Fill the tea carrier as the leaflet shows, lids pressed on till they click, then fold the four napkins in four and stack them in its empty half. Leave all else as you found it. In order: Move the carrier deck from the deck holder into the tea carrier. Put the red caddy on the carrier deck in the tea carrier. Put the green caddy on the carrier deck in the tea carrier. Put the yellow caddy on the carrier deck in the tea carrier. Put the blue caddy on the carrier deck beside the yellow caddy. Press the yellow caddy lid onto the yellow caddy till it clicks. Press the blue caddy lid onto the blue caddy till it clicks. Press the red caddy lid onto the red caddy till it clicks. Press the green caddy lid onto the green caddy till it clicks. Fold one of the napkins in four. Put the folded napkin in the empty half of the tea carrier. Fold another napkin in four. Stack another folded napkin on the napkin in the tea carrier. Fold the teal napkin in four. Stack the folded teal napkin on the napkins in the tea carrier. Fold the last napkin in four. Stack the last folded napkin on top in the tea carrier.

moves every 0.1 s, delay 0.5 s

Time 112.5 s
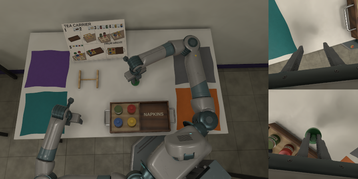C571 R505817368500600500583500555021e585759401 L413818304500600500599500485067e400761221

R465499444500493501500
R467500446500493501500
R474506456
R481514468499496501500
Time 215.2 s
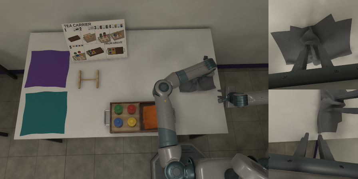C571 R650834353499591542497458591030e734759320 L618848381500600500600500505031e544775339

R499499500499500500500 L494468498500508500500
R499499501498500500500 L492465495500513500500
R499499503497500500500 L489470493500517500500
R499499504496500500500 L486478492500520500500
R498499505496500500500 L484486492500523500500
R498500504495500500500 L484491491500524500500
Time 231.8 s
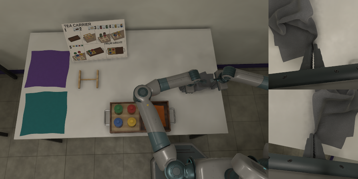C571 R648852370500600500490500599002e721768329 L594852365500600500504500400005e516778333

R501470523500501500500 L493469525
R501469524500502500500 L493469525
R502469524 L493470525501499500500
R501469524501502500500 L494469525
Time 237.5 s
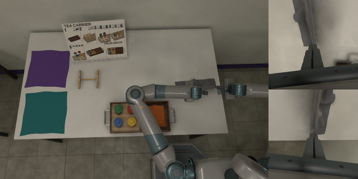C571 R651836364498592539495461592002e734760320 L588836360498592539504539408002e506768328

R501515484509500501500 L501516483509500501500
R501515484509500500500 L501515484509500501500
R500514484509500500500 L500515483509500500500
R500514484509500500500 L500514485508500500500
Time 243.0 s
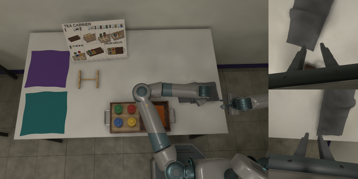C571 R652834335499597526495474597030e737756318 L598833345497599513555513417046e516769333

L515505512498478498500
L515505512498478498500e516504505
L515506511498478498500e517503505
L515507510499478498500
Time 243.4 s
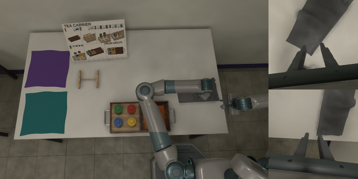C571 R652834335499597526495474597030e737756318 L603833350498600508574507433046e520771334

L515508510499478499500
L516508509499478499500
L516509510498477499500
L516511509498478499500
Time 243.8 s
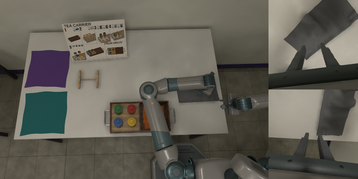C571 R652834335499597526495474597030e736756318 L608835354498600505588504453049e525772336

L514516509499479499500
L513522507499481499500
L509527505500486499500
L505528503500492499500
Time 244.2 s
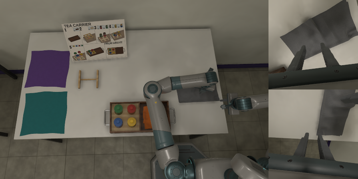C571 R652834335499597526495474597030e737756318 L613837358499600503597502476049e531774337

L501526500
L500521500
L499517499
L499513499
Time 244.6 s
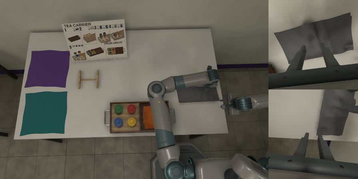C571 R652834335499597526495474597030e737756318 L618842361499600500600501500049e536777338

L499508499
hold
hold
hold
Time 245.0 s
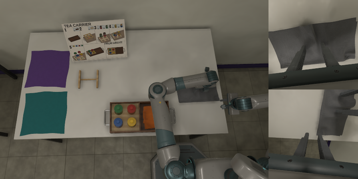C571 R652834335499597526495474597030e737756318 L619851362500600500600500507049e538783338

L499502499500500500494
hold
hold
hold
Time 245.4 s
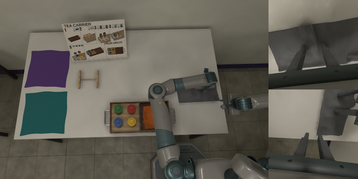C571 R652834335499597526495474597030e737756318 L619854362500600500600500507049e538785338

L499502499500500500493
hold
hold
hold
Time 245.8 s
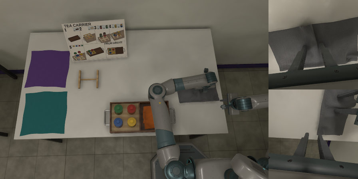C571 R652834335499597526495474597030e737756318 L619854362500600500600500507044e538785338

L499502499500500500494
hold
hold
hold
L499502498500500500493
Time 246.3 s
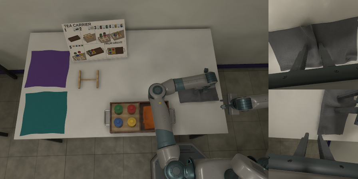C571 R652834335499597526495474597030e737756318 L619854362500600500600500507037e538785338

hold
hold
hold
L499502498500500500494
hold
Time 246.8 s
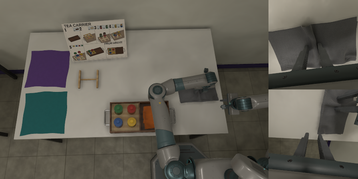C571 R652834335499597526495474597030e737756318 L619854362500600500600500507024e538785338

hold
hold
L499502499499500500493
hold
hold
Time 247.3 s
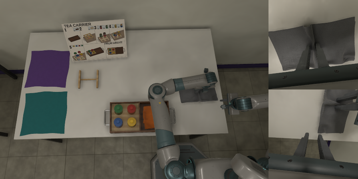C571 R652834335499597526495474597030e737756318 L619854362500600500600500507019e537785338

hold
hold
L499502498500501500495
hold
hold
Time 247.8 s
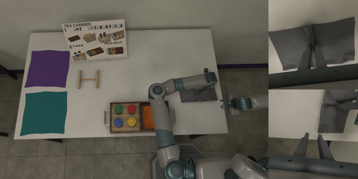C571 R652834335499597526495474597030e737756318 L619854362500600500600500507012e538785338

L499502499500500500500
L499502499500500500495
hold
hold
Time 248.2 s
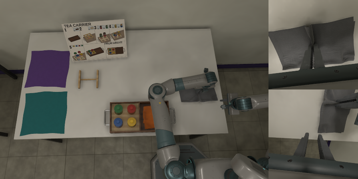C571 R652834335499597526495474597030e737756318 L619854362500600500600500507005e538785338

hold
hold
hold
hold
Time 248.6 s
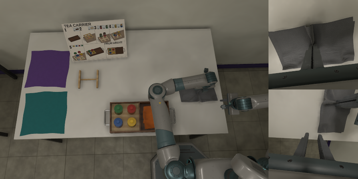C571 R652834335499597526495474597030e737756318 L619854362500600500600500506002e538785338

hold
L499495498
L499489498
L499482499
L499477499e500486501
L499476499e500485501
L499478499e500485501
L500485499
L500491499
hold
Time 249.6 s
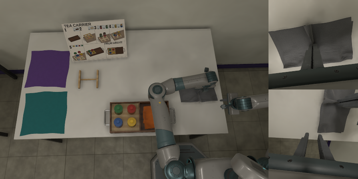C571 R652834335499597525495475597030e737756318 L619851362500600500600500506002e537784338

hold
hold
L499489499
L499478499
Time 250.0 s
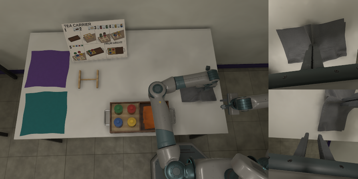C571 R652834335499597525495475597030e737756318 L619845362500600500600500506002e537779338

L499468499
L499463499
L499461499
L499460499
L499460499
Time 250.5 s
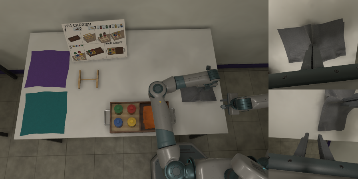C571 R652834335499597525495474597030e737756318 L619844362500600500600500506002e538778338

L499460498
L498460497
L496462493
L491466486
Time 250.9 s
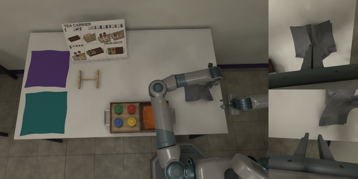C571 R652834335499597526495474597030e737756318 L619833362500600500600500506002e538772338

L487473477e487483496
L482482469500501500500
L480490463
L478496461e473486492
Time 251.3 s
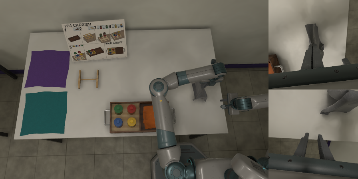C571 R652834335499597525495474597030e737756318 L619821362500600500600500506002e538765338

L477498460499501500500e473484491
L477499460e474486491
L477500459499501500500e476494492
L477500459499501500500e476497492
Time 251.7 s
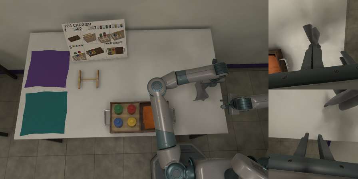C571 R652834335499597525495475597030e737756318 L616811356500600500600500506002e534759337

L477500459
L477499459499501500500
L478499459499502501500
L478499462
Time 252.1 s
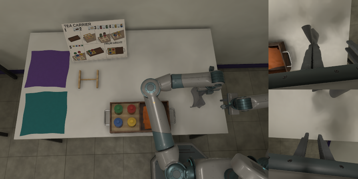C571 R652834335499597525495474597030e737756318 L609810344500600501600500505002e525755334

L480500465
L486500475
hold
L497499494
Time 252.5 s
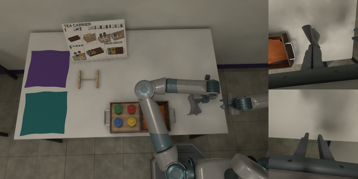C571 R652834335499597525495475597030e737756318 L602811331500600500600500504002e518754332

hold
hold
hold
hold
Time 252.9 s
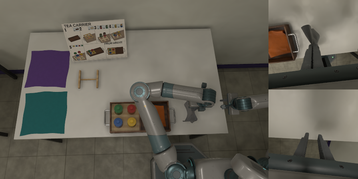C571 R652834335499597525495474597030e737756318 L595811320500600500600500503002e512753329

hold
hold
hold
hold
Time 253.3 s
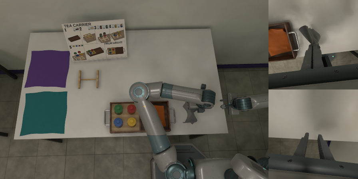C571 R652834335499597525495475597030e737756318 L595811319499600500600501503002e512753329

hold
hold
hold
hold
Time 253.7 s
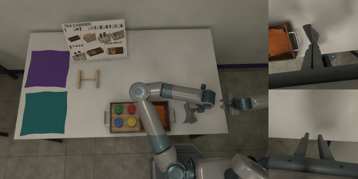C571 R652834335499597526495474597030e737756318 L595811319499600500600501503002e512752329

hold
hold
hold
hold
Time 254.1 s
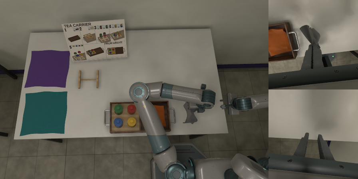C571 R652834335499597526495474597030e737756318 L595811319499600500600501503002e512752329

hold
hold
hold
L491502498
